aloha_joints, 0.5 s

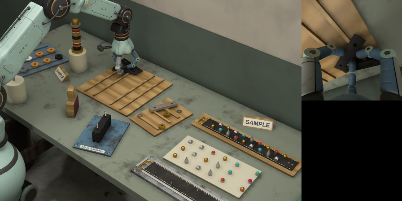R joints 5 37 73 -2 57 -25, 585 -64 17, 2 -5 -100, 93 37 0, 26, tips 0 -26 133, 15 11 131, -16 11 131. Torso joints 147. Base. Camera -756 -1235 1133, 65 49 -58, 62 -78 2
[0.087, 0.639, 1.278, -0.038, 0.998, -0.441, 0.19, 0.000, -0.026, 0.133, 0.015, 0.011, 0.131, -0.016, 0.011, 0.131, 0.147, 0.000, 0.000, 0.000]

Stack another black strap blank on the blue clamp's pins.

[0.093, 0.610, 1.271, -0.027, 1.038, -0.449, 0.07, 0.000, -0.021, 0.130, 0.014, 0.007, 0.130, -0.013, 0.008, 0.129, 0.147, 0.000, 0.000, 0.000]
